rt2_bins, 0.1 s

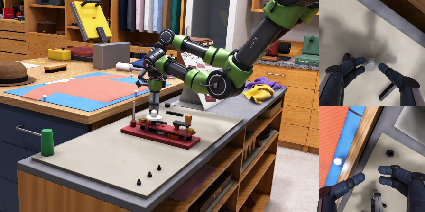R 723 -107 112, -5 -2 -100, -85 -53 5, 25, tips 0 -22 129, 12 21 131, -12 21 131. L 635 24 43, -3 5 -100, 45 -89 -6, 28, tips 0 23 145, 12 -22 146, -12 -22 146. Base. Camera -110 1321 480, 47 -84 -27, -87 -50 5

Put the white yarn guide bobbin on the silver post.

0 128 128 128 128 128 128 204 128 128 128 128 128 128 128 128 128 128 128 127 128 128 128 198 128 128 128 128 128 128 128 128 128 128 128 128
